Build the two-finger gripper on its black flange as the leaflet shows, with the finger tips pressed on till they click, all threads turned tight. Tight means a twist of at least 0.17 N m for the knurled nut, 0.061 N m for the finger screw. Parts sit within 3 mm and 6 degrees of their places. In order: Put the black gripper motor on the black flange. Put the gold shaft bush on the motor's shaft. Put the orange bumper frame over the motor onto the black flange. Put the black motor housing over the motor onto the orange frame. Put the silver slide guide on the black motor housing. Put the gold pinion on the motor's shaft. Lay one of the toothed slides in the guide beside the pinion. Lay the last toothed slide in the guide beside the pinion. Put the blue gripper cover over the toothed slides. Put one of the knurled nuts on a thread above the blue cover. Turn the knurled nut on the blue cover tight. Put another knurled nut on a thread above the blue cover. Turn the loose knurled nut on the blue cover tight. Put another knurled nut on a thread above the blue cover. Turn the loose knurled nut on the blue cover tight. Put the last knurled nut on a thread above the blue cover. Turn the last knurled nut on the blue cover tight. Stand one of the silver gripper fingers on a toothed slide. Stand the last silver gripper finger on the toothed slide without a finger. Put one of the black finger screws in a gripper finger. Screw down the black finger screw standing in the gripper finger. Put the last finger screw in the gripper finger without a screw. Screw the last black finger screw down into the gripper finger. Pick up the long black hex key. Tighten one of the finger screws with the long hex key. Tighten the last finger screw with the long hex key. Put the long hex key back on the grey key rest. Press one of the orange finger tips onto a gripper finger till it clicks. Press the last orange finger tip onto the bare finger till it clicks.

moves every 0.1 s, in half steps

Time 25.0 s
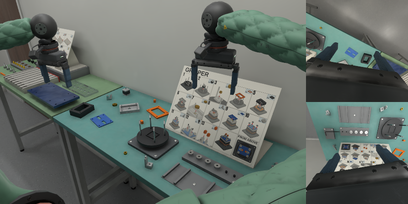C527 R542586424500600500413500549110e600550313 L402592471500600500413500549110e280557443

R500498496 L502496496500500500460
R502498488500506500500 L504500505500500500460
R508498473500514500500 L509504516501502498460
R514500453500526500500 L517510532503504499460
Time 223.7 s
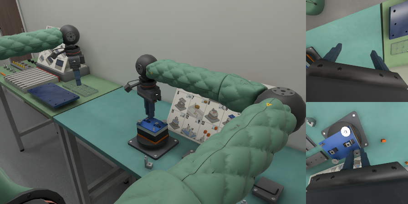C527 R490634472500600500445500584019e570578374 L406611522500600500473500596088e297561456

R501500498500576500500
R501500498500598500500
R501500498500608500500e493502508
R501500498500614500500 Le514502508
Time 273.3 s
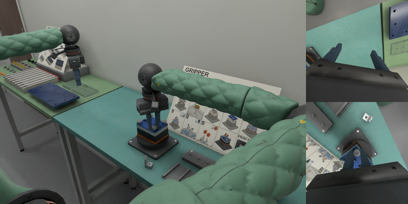C527 R493634447500600500406500467019e582582358 L406611522500600500473500596088e297561456

hold
hold
R501496498500536500500
R501496498502576501500
R501496498502598501500
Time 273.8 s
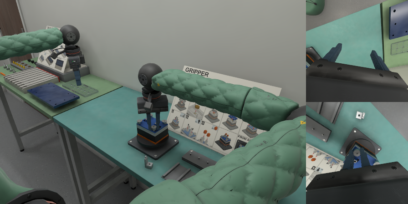C527 R493634447500600500400500502019e583582358 L406611522500600500473500596088e297561456

R501496498500608500500
R501496498500612500500
R501496498501610498500e492508510
R501496498501614498500
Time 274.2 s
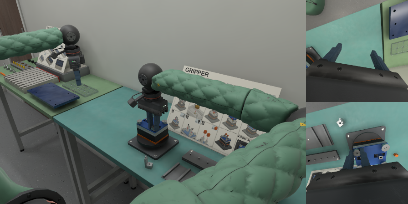C527 R493634447500600500433500574019e582584358 L406611522500600500473500596088e297561456

R501496498500614500500
R501496498502612501500e493506508
R501496498502610501500
R501496498500610500500
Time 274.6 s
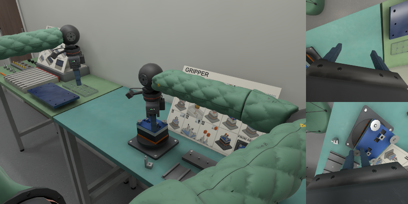C527 R493634447500600500512500599019e582584358 L406611522500600500473500596088e297561456

R501496498501610498500
R501496498503608499500
R501496498502610501500e493508508
R501496498500610500500
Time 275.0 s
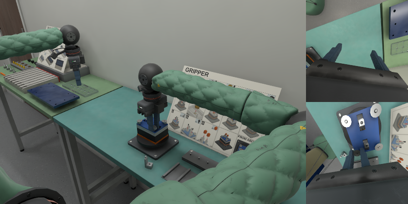C527 R493634447500600500574500567019e582586358 L406611522500600500473500596088e297561456

R501496498500612500500
R501496498502610501500
R501496498503612499500
R501496498501608498500
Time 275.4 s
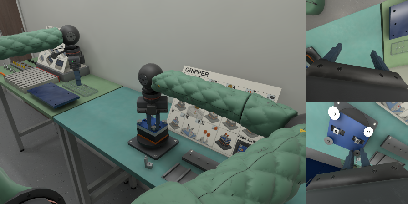C527 R493634447500600500598500480019e582588358 L406611522500600500473500596088e297561456

R501496498500610500500e492510510
R501496498500610500500
R501496498500610500500
R501496498500612500500
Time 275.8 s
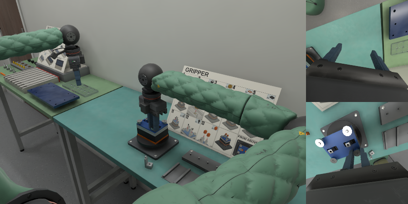C527 R493634447500600500551500414019e582589358 L406611522500600500473500596088e297561456

R501496498501612498500e492510510
R501496498501608498500
R501496498500606500500
R501496498502586501500
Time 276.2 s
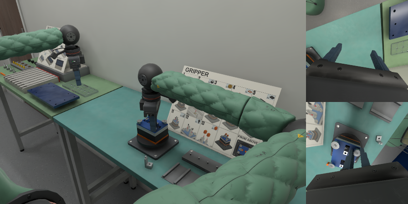C527 R493634447500600500475500403019e582591358 L406611522500600500473500596088e297562456

R501496498502560501500
R501496498500532500500
hold
hold
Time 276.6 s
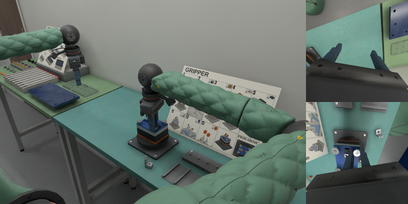C527 R493634447500600500456500410019e581592358 L406611522500600500473500596088e297562456

R501496498500498500510
R501496498500498500505
hold
hold
R499498497500494500500e496496507
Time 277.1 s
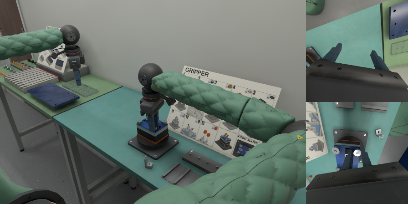C527 R493634448500600500456500410024e581592358 L406611522500600500473500596088e297562456

R500494496500462500500
R500488496500428500500
R499488497502406501500
R501490498502394501500
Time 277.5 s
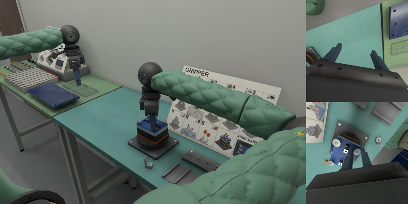C527 R493633448500600500501500400024e582590358 L406611522500600500473500596088e297562456

R502492496500390500500
R502494496500388500500
R499496497500390500500
R499496497500388500500e496492507
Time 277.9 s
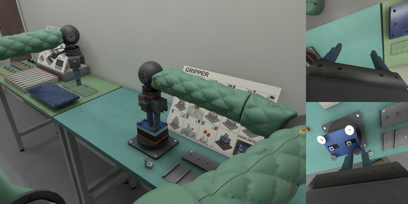C527 R493632447500600500567500425024e582588358 L406611522500600500473500596088e297562456

R501498498500390500500
R501498498500388500500
R500498496500390500500
R500496496502390501500
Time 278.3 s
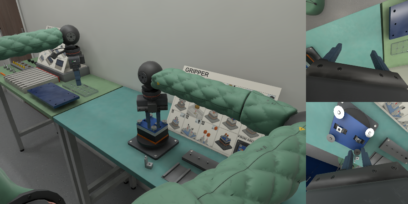C527 R493632448500600500600500499024e582586358 L406611522500600500473500596088e297562456

R502498496502388501500
R501498498500388500500e497496505
R501496498500388500500
R499496497500388500500
